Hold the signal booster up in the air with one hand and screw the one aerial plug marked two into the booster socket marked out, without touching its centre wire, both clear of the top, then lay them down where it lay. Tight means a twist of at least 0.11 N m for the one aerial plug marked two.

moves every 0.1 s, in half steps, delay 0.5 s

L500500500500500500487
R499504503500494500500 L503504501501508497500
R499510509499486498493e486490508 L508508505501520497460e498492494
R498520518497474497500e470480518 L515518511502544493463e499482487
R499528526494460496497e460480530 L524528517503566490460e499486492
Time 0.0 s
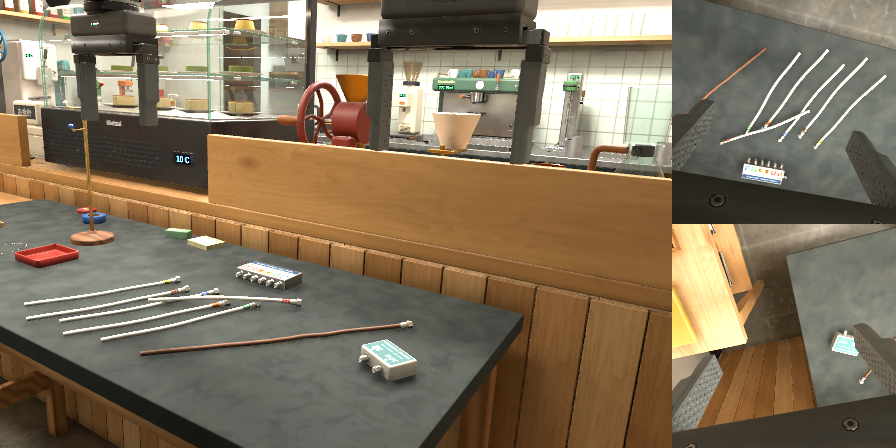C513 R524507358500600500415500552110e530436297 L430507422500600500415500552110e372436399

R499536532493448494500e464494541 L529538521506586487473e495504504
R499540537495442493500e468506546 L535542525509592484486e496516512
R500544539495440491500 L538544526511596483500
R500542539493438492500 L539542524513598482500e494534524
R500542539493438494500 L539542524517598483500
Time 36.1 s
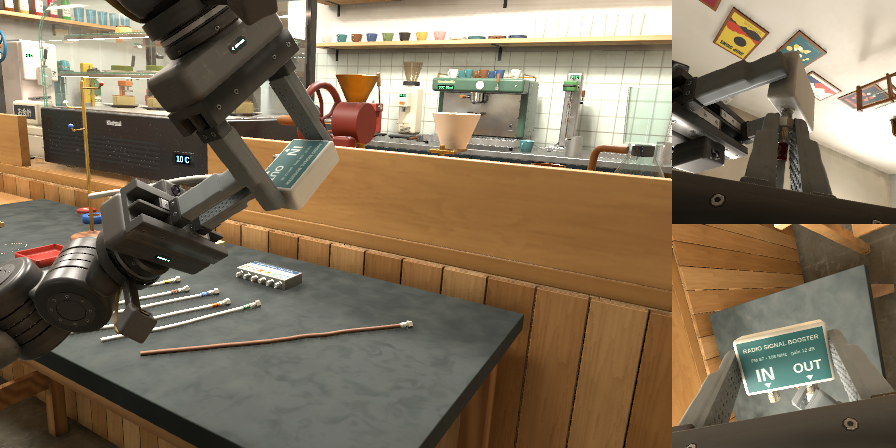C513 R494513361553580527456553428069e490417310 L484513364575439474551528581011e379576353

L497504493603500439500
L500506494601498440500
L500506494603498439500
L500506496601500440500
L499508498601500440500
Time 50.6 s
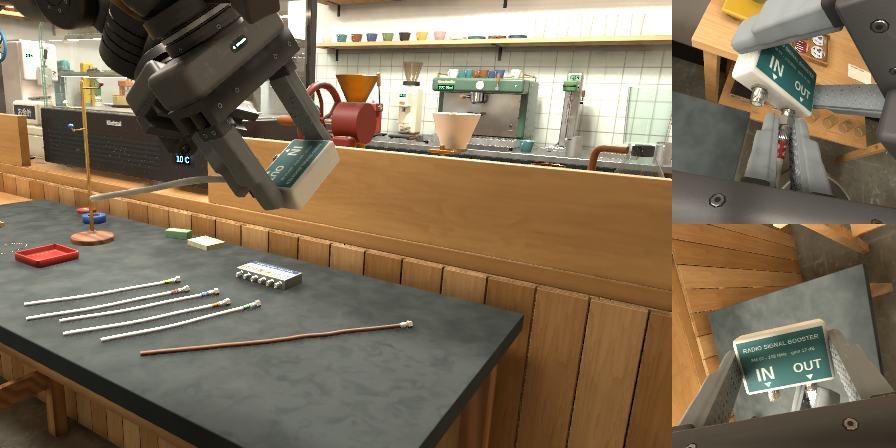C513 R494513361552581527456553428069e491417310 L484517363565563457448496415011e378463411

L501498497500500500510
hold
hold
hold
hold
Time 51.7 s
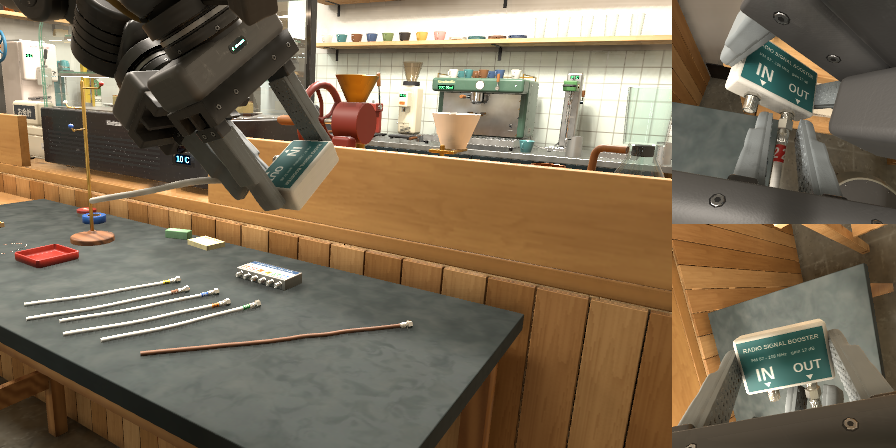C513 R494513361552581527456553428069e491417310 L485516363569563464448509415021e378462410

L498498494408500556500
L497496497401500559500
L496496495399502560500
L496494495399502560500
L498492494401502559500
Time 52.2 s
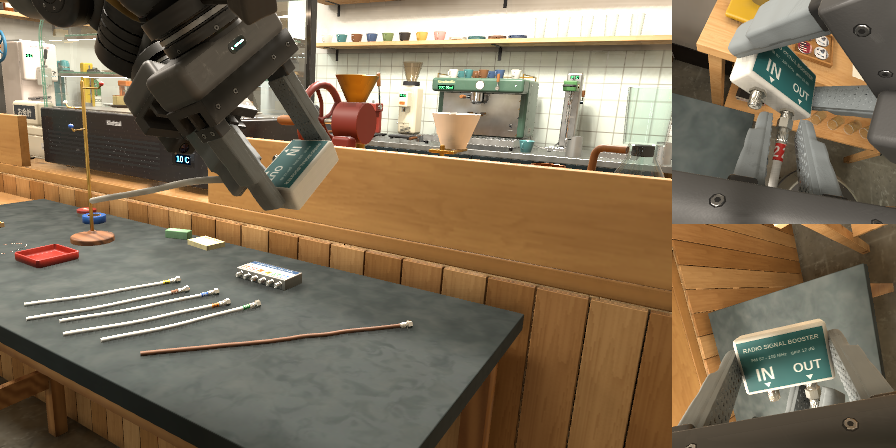C513 R494513361552581528456553428069e491417310 L484517362557560444450471418021e381469412

L499492496399500562500
L499494496399500562500
L499494498399500560500
L502492499399500560500
L503492501399500560500
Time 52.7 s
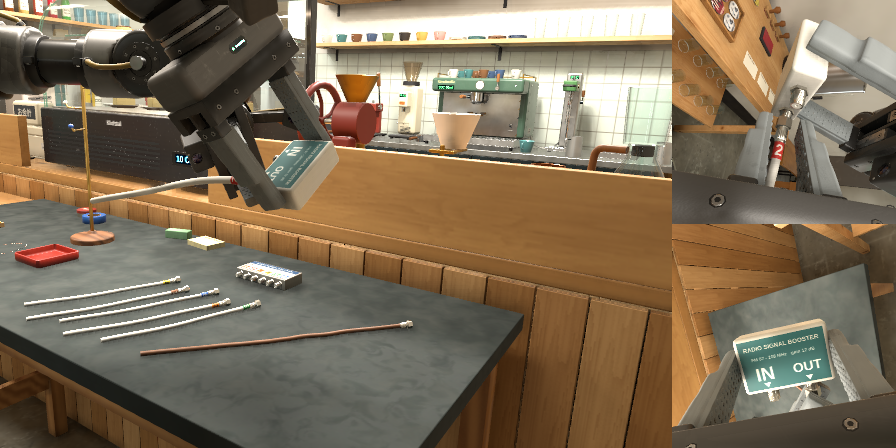C513 R494513361552581527456553428069e491417310 L484515362535518408485404475021e389496411

L503492501399500560500
L503496501399500560500
L504496505398500563500
L503496507399498562500e464630332
L503498507398498563500e468604332
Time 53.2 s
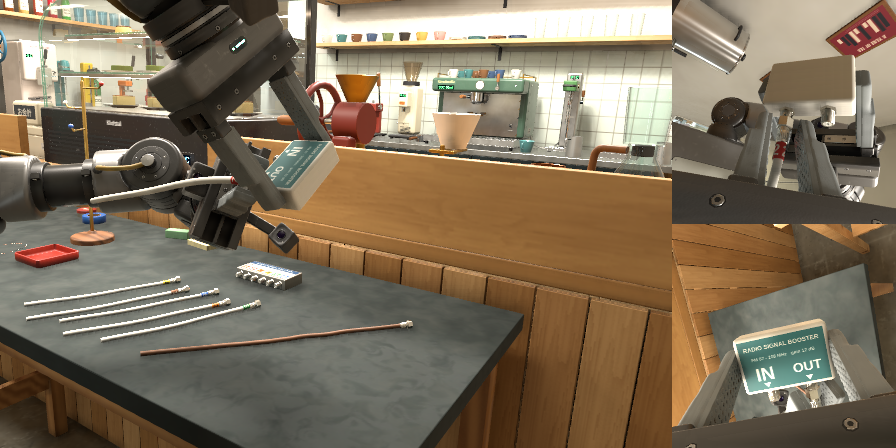C513 R494513362552581527456553428069e491417310 L484513362541460418534424555021e387538398

L501498508399498560500
L503502507403498559500
L502502506409498554500
L501502504428500542500
L499502503451500529479
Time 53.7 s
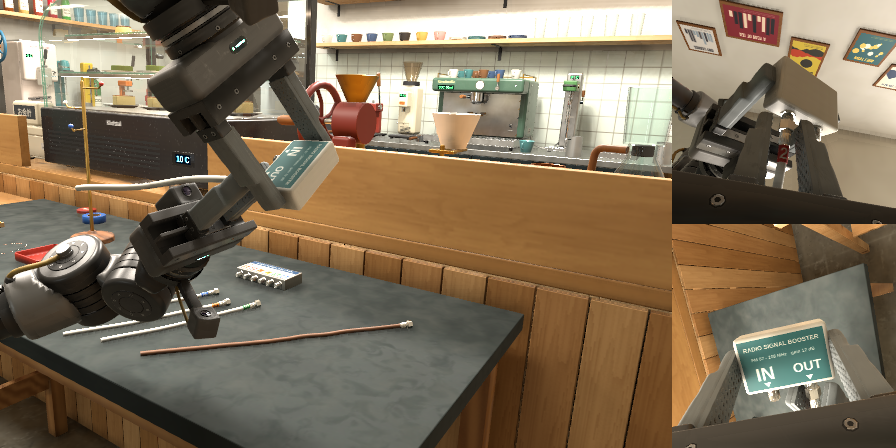C513 R494513361552581527456553428069e491417310 L485513363570438465552513584021e379573361

L499502503474500516500
hold
hold
L501498497
hold
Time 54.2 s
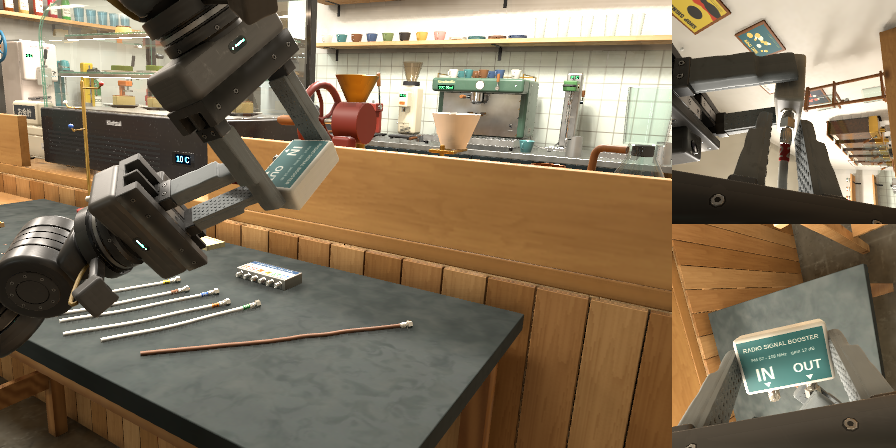C513 R494513361552581528456553428069e491417310 L485513364592461501533579552021e379580339

L501498497504500499500
L499498498514500492500
L499496498530500482500
L500496496554500467500
L500494496575500454500
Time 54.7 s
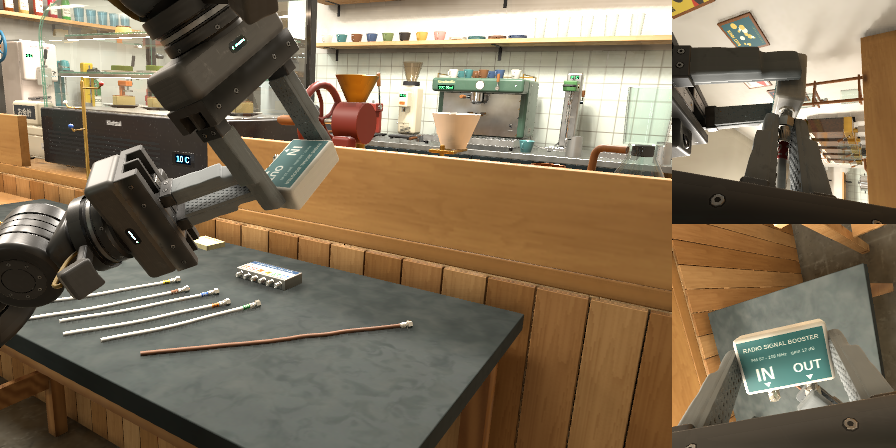C513 R494513361552581528456553428069e491417310 L485514364593464503530582548011e379580338

L498496494591500446500
L497496493596500444500
L496498491599500441500
L498498490597500441500
L498500490599500441500
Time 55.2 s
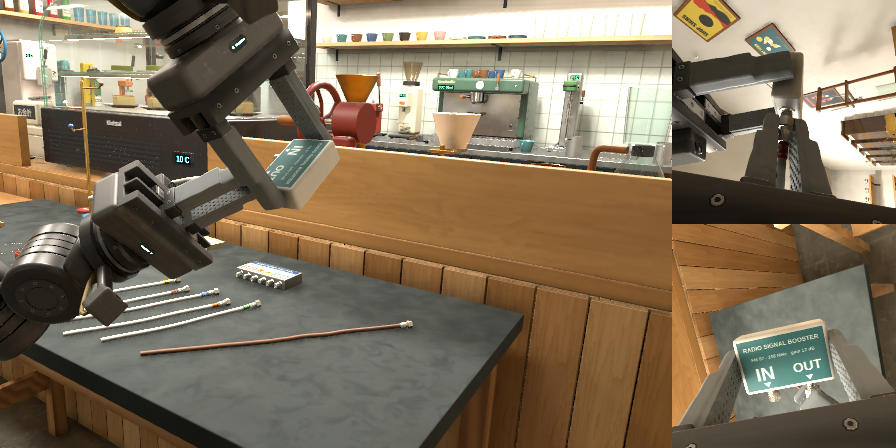C513 R494513361553580527456553428069e490417310 L485513364584446489545554571011e378579345

L499502492599500441500
L499502492599498441500
L500504494599498441500
L500504494600498443500
L500506496601500440500
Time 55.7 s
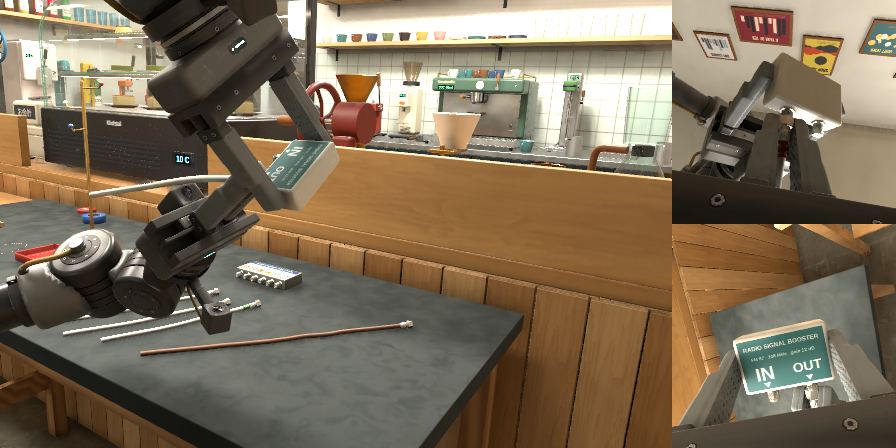C513 R494513361553580527456553428069e490417310 L484513363556439444550472582011e381566373

L500508496599500441500
L502508499601500440500
L502508499601498440500
L503506501599498441500
L503506503594498443500
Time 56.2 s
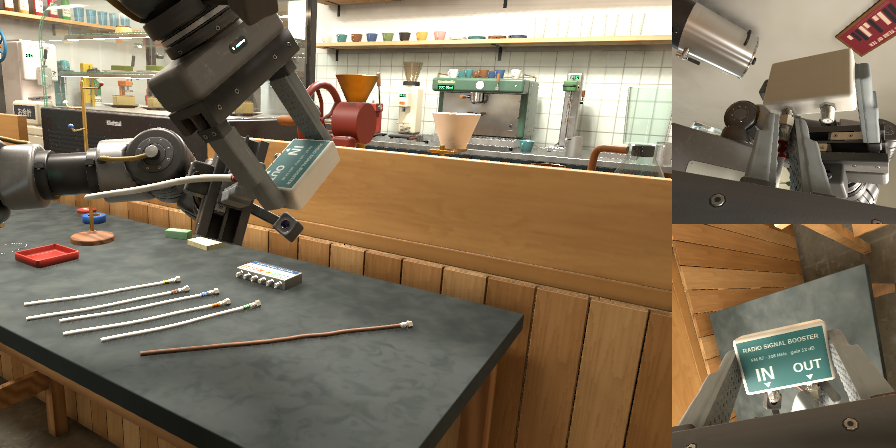C513 R494513361552581528456553428069e491417310 L483514362534486407510402519011e390517406

L503504503587500448500
L504502505573500455500
L501500504560500462500
L503500503550500468500
L503500503543500473500
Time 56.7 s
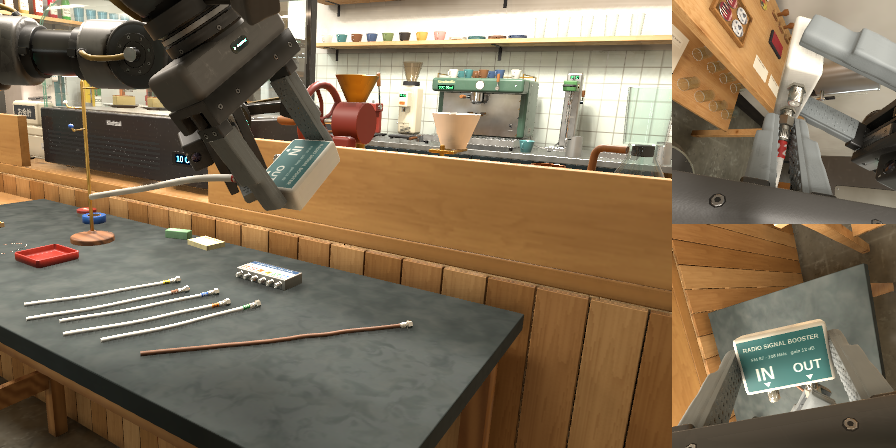C513 R494513361552581528456553428069e491417310 L484516362542543421464428441011e386481412

L503500503541502474500
L503500501541500474500
L503498501542500475500e493470494
L501498502538500477500
L502498499530500482500
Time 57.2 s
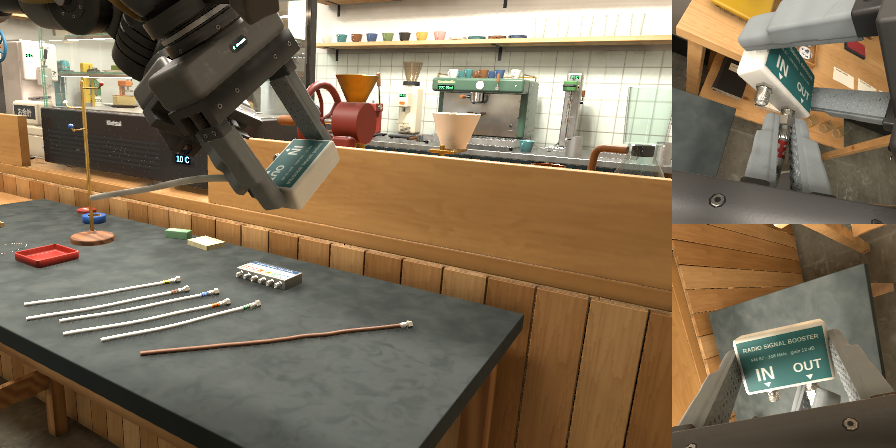C513 R494513361552581528456553428069e491417310 L484517363560562449449480416011e380467411

L502500499518500487500
L502500499510500494500
hold
hold
hold
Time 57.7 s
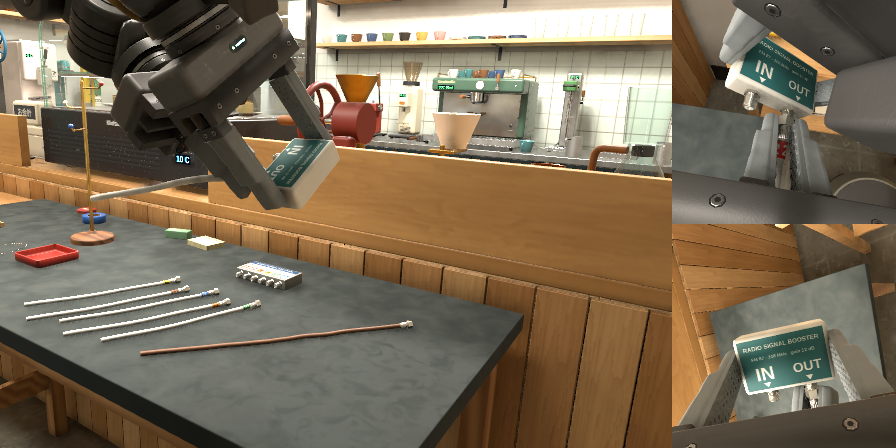C513 R494513361552580528456554428069e491417310 L485517363572562469449517416011e378462410

L500498500500500500510
L500498500500500500507
hold
hold
hold
hold
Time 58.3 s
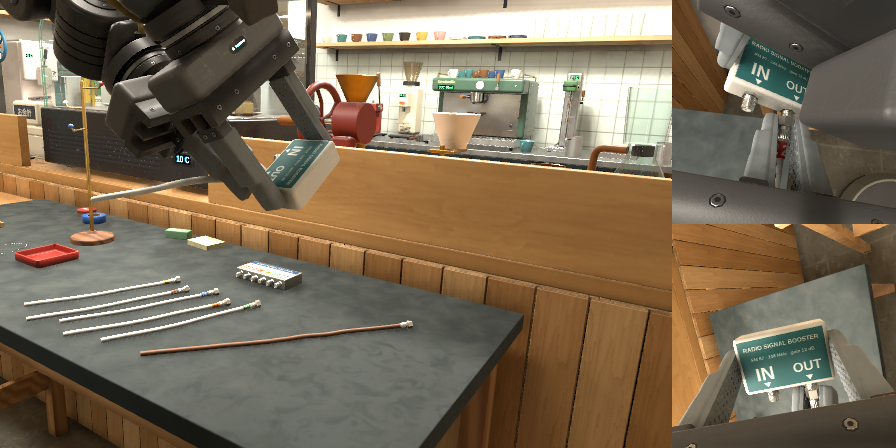C513 R494513361553580528456554428069e490417310 L485517363573562471449522417011e378461410

L499502498500500500512
hold
L500500500
hold
L498496501
L496490500
L491478499
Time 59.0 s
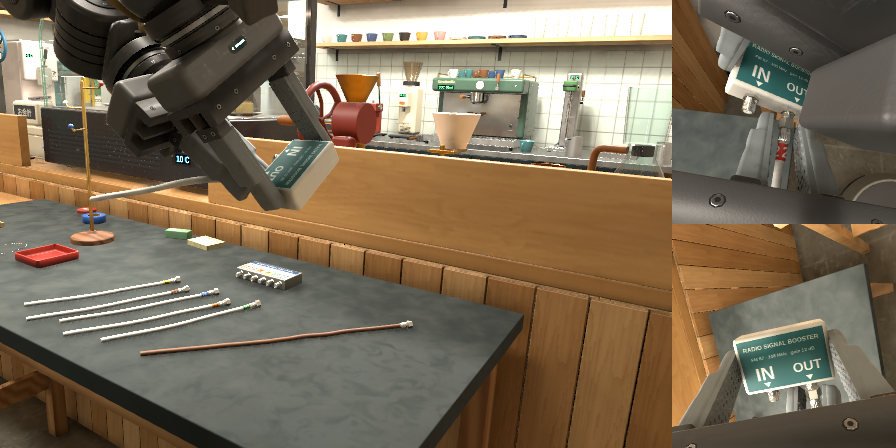C513 R494513361552581527456553428069e491417310 L485517363574561471449522417020e378461410

L485466499
R509502496 L475458503
R521508494 L467460508
R537516497498498501500 L457468516e448478503
R551526504496494501500 L450478526e438486505
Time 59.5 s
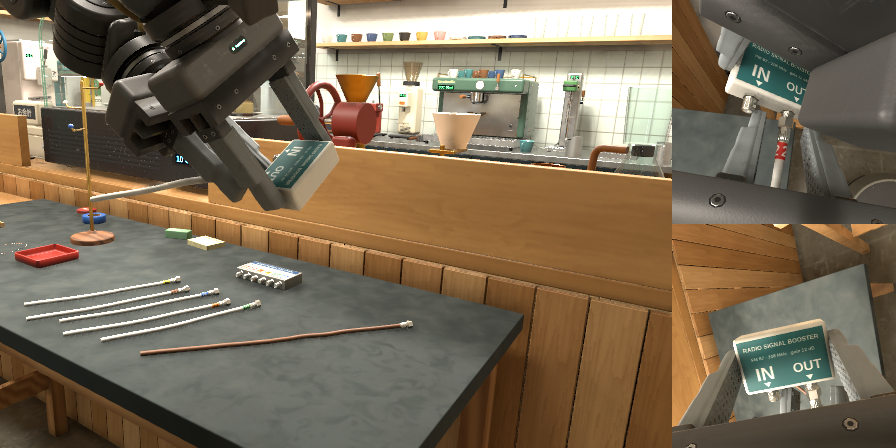C513 R494513361552581527456553428069e491417310 L484516363574561471449522417030e378461410

R554538524490486502500 L447484529e432494507
R548552548484474504500 L445486530e432500507
R538562571478464504500 L452488527500502500500e442500505
R531568587475458503500e550580547 L465492522e456500504
R529572592474456504500e540586553 L479498512
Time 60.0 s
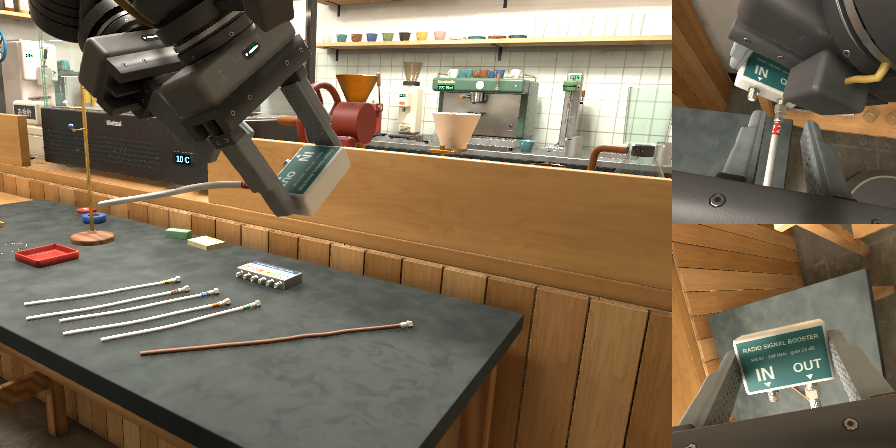C513 R499515361552581527456552427069e497419310 L477507366574561472449523417030e367455410

R529572594472454504500e531594554
R529570594472454504500e515592556 L498500501
R527570594472454504500e503598559
R527570593474454504500e487602563
R527572593472454504500e464612569
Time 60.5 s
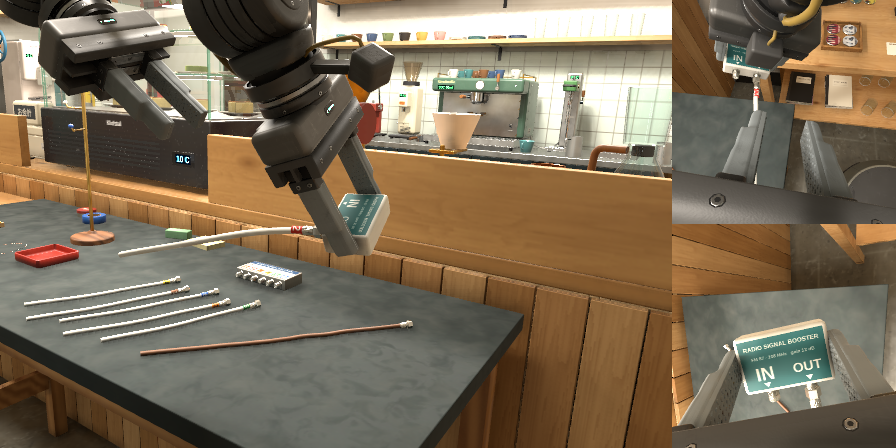C513 R509528373544586525473540412069e507431316 L466504372574561471449523417030e355455411

R526574584474458506500e444614571
R522574573478464504500e425620567
R514574553486474503500e430618552
R503576531494484500500e444604532
R501576513e467588519
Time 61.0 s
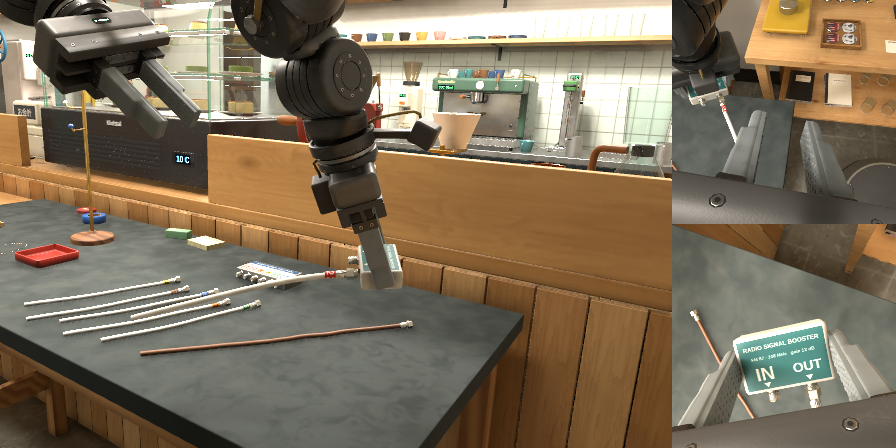C513 R517547398531594516512513402069e508460334 L465504372573561471449523417030e354455411

R500578504e476576509
R500570500500500500500e481562505
R498560501e482548505
R496542501 L500498500
R498528501
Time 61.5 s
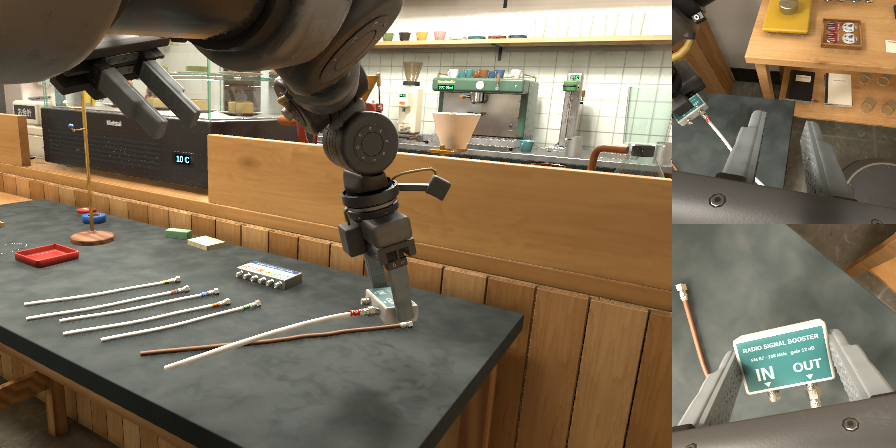C513 R521566411525596509534500406069e494486345 L465504372574561471449522417030e354455411

R498518501
R500512500
hold
hold
hold
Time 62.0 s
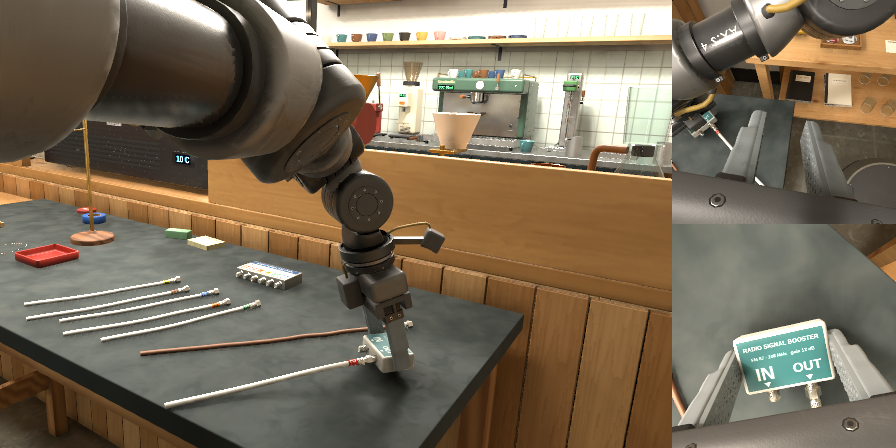C513 R521580411525596509534500406069e490498346 L465504372574561471449522417030e354455411

R500502500500500500523
hold
hold
hold
R501496497
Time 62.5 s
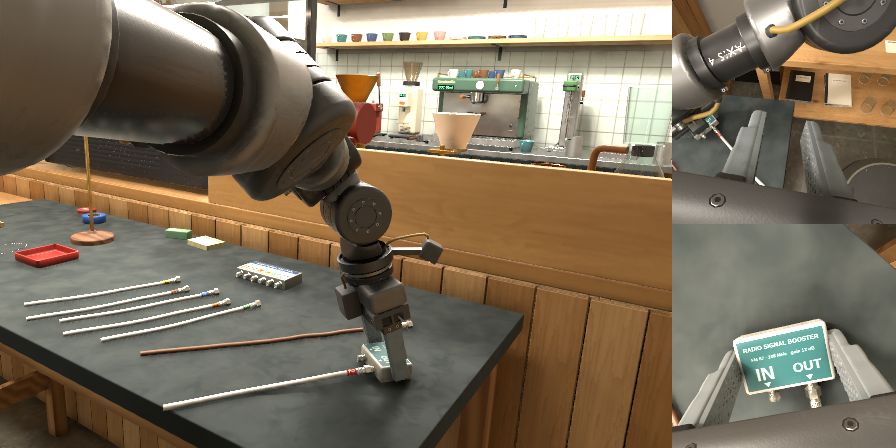C513 R521582411525596509534500406069e489499346 L465504372573561471449522417030e354455411

R501488497
R500474500
R498456501
R500438500
R500426500
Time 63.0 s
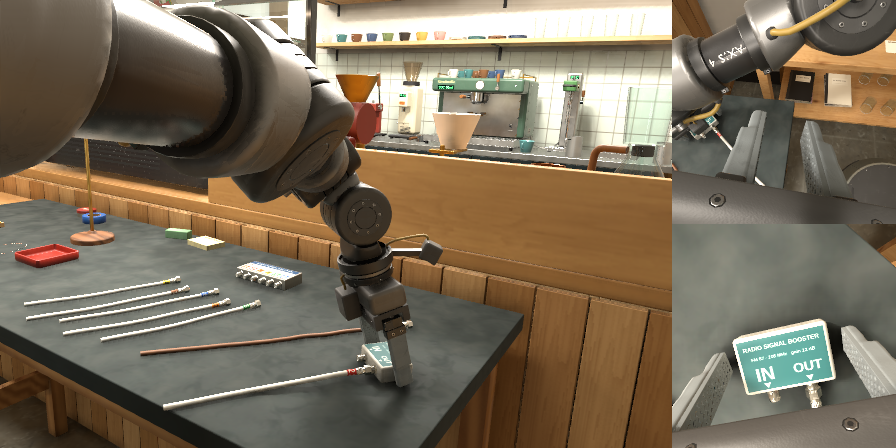C513 R521583411525596509534500406092e489500346 L465504372573561471449522417030e354455411

R499428498
R499444498
R499460498
R499482498
R500492500
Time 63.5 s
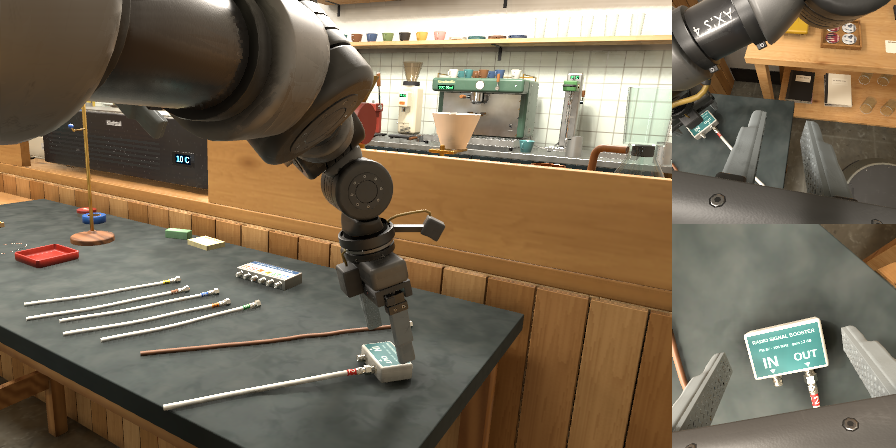C513 R521571412525596509534500406092e493490346 L465504372573561471449522417030e354455411

hold
hold
hold
hold
hold
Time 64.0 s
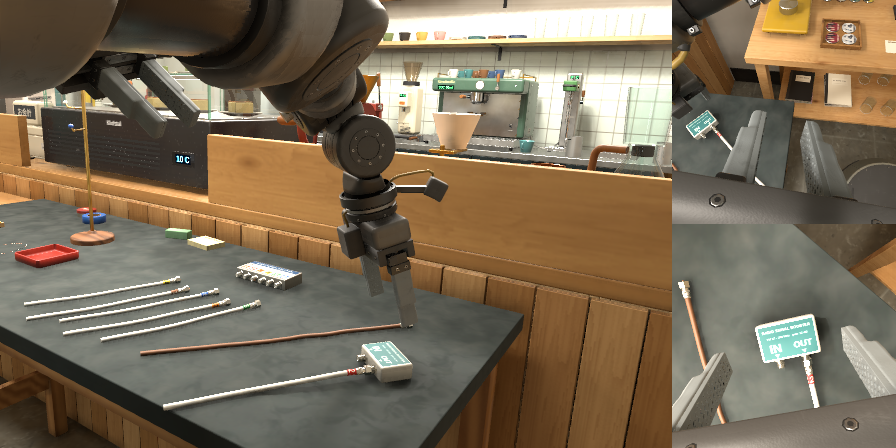C513 R521563411525596509534500406092e494483345 L465504372573561471449522417030e354455411

hold
hold
hold
hold
hold
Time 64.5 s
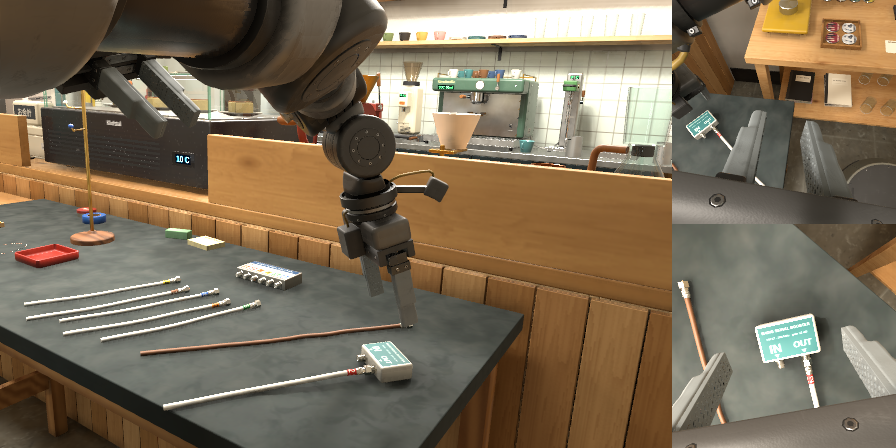C513 R521563411525596509534500406092e494483345 L465504372573561471449522417030e354455411

hold
hold
hold
hold
hold
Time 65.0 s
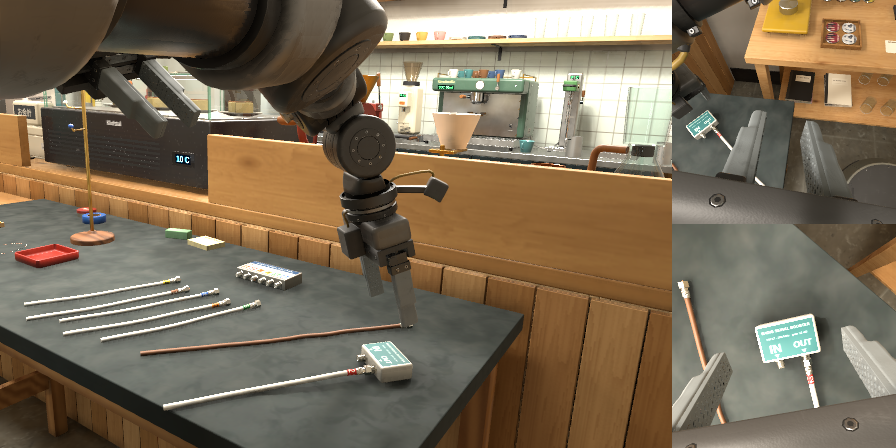C513 R521563411525596509534500406092e494483345 L465504372573561471449522417030e354455411

done
